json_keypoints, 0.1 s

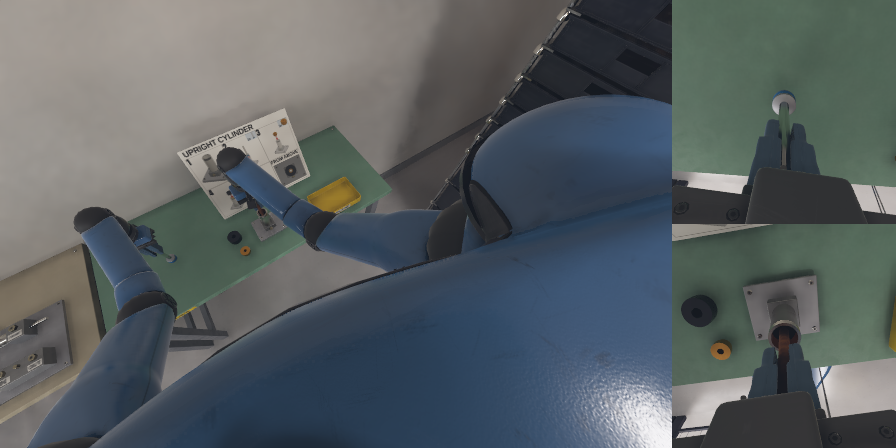R 596 -9 1032, 0 0 -100, 8 -100 0, 11. L 626 356 994, 1 0 -100, -4 -100 0, 11. Base. Camera 85 -31 1750, 38 -22 -90, -51 -86 0
{"right": {"points": [596.6, -8.6, 1152.0, 594.8, 6.8, 1032.0, 597.5, -24.4, 1032.0]}, "left": {"points": [625.2, 356.1, 1114.1, 625.3, 340.5, 994.1, 626.6, 371.7, 994.1]}, "base": [0.0, 0.0, 0.000]}

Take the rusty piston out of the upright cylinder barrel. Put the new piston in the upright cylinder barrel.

{"right": {"points": [596.5, -9.4, 1188.6, 595.4, 0.5, 1068.6, 596.6, -19.6, 1068.7]}, "left": {"points": [622.8, 330.0, 1139.7, 622.6, 320.0, 1019.7, 624.4, 339.9, 1019.7]}, "base": [-0.1, -0.1, 0.000]}
